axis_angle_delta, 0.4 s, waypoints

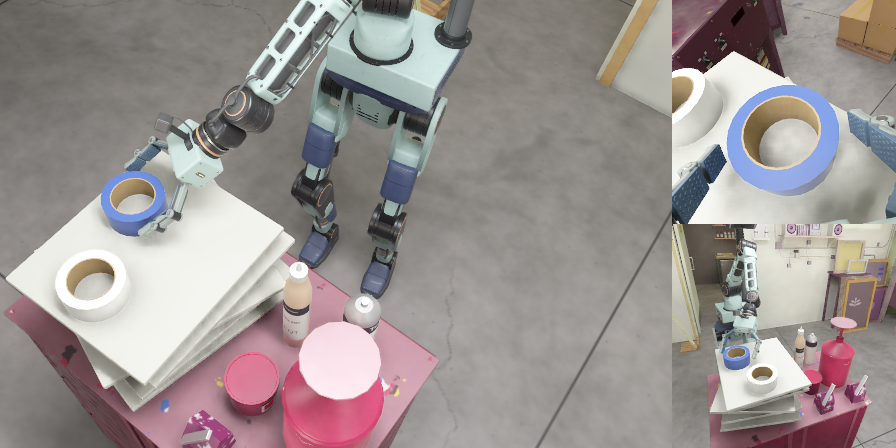R 693 -185 233, 56 -53 -64, -69 -72 -1, 138. Camera 1181 398 1259, -51 -20 -84, -46 88 7

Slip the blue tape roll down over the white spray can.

position: 0.0 0.0 0.0; gripper: 9.1
